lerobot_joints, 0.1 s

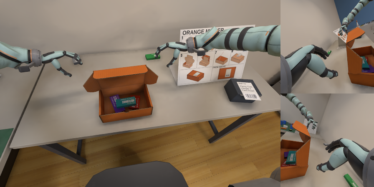R joints 91 64 -108 73 -4 55 89, 565 -189 207, -14 55 -83, 60 71 37, 54, tips 12 6 105, 18 73 105, 3 73 106. L joints 87 66 -102 74 -10 54 93, 563 203 207, -13 -55 -83, -62 70 -37, 54, tips 13 -6 104, 18 -73 106, 4 -72 105. Torso joints 286. Base. Head -8 49. Camera 113 -11 585, 59 -10 -80, -15 -99 1
{"right_j1.pos": 91.0, "right_j2.pos": 63.6, "right_j3.pos": -108.0, "right_j4.pos": 73.2, "right_j5.pos": -4.4, "right_j6.pos": 54.8, "right_j7.pos": 88.9, "right_grip.pos": 67, "right_thumb_x.pos": 12.5, "right_thumb_y.pos": 6.0, "right_thumb_z.pos": 104.9, "right_index_x.pos": 17.8, "right_index_y.pos": 72.7, "right_index_z.pos": 105.3, "right_middle_x.pos": 3.5, "right_middle_y.pos": 72.7, "right_middle_z.pos": 105.6, "left_j1.pos": 87.3, "left_j2.pos": 66.3, "left_j3.pos": -102.2, "left_j4.pos": 74.3, "left_j5.pos": -9.8, "left_j6.pos": 54.0, "left_j7.pos": 92.7, "left_grip.pos": 67, "left_thumb_x.pos": 12.9, "left_thumb_y.pos": -6.1, "left_thumb_z.pos": 104.5, "left_index_x.pos": 17.5, "left_index_y.pos": -72.6, "left_index_z.pos": 105.5, "left_middle_x.pos": 3.7, "left_middle_y.pos": -72.2, "left_middle_z.pos": 105.3, "t1.pos": 285.7, "forward.pos": 0.0, "left.pos": 0.0, "turn_left.pos": 0.0, "pan.pos": -8.5, "tilt.pos": 48.5}

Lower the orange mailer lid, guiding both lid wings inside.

{"right_j1.pos": 91.6, "right_j2.pos": 63.9, "right_j3.pos": -108.0, "right_j4.pos": 76.6, "right_j5.pos": -3.7, "right_j6.pos": 51.8, "right_j7.pos": 90.2, "right_grip.pos": 67, "right_thumb_x.pos": 13.0, "right_thumb_y.pos": 5.3, "right_thumb_z.pos": 104.9, "right_index_x.pos": 17.8, "right_index_y.pos": 72.8, "right_index_z.pos": 105.3, "right_middle_x.pos": 3.1, "right_middle_y.pos": 72.0, "right_middle_z.pos": 105.3, "left_j1.pos": 88.0, "left_j2.pos": 66.9, "left_j3.pos": -102.4, "left_j4.pos": 78.3, "left_j5.pos": -9.2, "left_j6.pos": 50.7, "left_j7.pos": 94.4, "left_grip.pos": 67, "left_thumb_x.pos": 13.2, "left_thumb_y.pos": -6.0, "left_thumb_z.pos": 104.7, "left_index_x.pos": 17.5, "left_index_y.pos": -73.5, "left_index_z.pos": 105.0, "left_middle_x.pos": 3.7, "left_middle_y.pos": -72.9, "left_middle_z.pos": 104.8, "t1.pos": 285.6, "forward.pos": 0.0, "left.pos": 0.1, "turn_left.pos": 0.0, "pan.pos": -8.5, "tilt.pos": 48.5}
